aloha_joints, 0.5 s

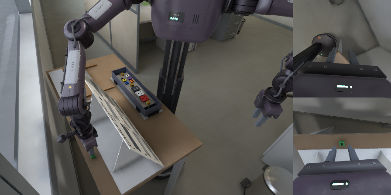R joints 57 38 -86 54 -61 -11 -35, 521 -324 82, 0 0 -100, -68 -73 0, 38. L joints 104 83 -124 119 -71 -8 34, 348 367 264, 0 0 -100, 100 0 0, 38. Torso joints 940. Base. Camera 919 -41 830, -72 -8 -69, -17 98 6
[1.815, 1.454, -2.170, 2.077, -1.242, -0.145, 0.590, 0.34, 0.990, 0.667, -1.497, 0.943, -1.061, -0.192, -0.613, 0.34, 0.940, 0.000, 0.000, 0.000]

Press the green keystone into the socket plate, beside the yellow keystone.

[1.815, 1.453, -2.170, 2.077, -1.242, -0.144, 0.590, 0.34, 0.951, 0.597, -1.515, 0.827, -1.000, -0.168, -0.654, 0.34, 0.940, 0.000, 0.000, 0.000]
